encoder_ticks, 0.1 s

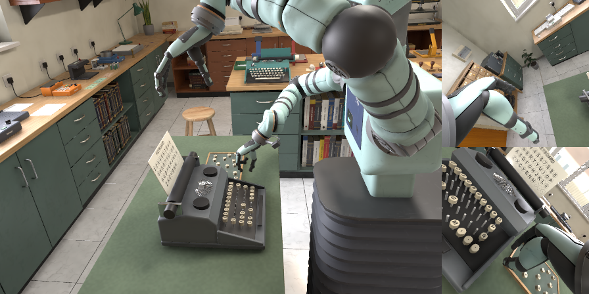R joints 37 62 -59 131 46 -84 97, 390 -182 97, 2 3 -100, 99 14 3, 11, tips 13 23 105, 13 56 105, 6 37 62. L joints 138 72 -99 97 134 -115 115, 469 240 544, 0 0 -100, -87 -50 0, 81, tips 13 10 103, 18 -89 104, 3 -90 105. Torso joints 320. Base. Camera 306 888 746, 14 -88 -46, -99 -12 -7
2465,2754,1374,3542,2574,1095,3152,11,13,23,105,13,56,105,6,37,62,3618,2865,923,3154,3569,742,3355,81,13,10,103,18,-89,104,3,-90,105,320,0,0,2048

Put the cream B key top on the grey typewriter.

2443,2805,1399,3494,2579,1116,3203,11,13,22,105,12,56,105,6,37,62,3618,2864,923,3153,3568,742,3355,81,13,10,103,18,-89,104,3,-90,105,320,0,0,2048
